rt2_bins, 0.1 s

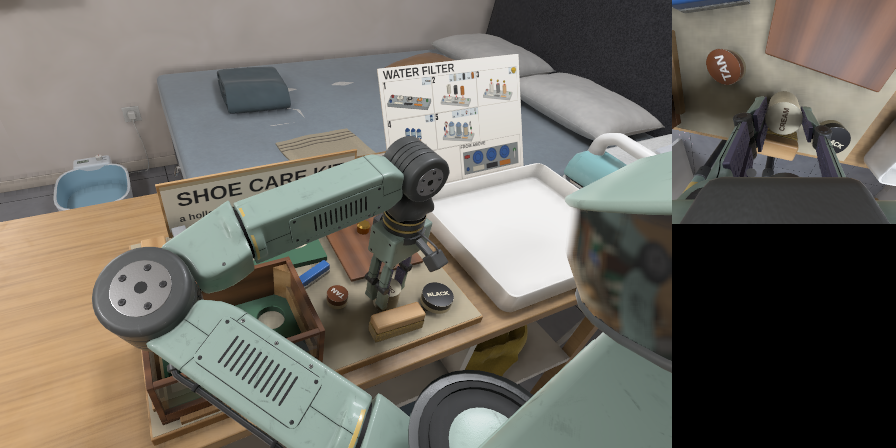R 515 -188 903, 0 0 -100, 5 -100 0, 42. Base. Camera 201 199 1458, 59 -48 -65, -59 -81 6

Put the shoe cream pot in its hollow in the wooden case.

0 129 130 137 128 128 130 181 128 128 128
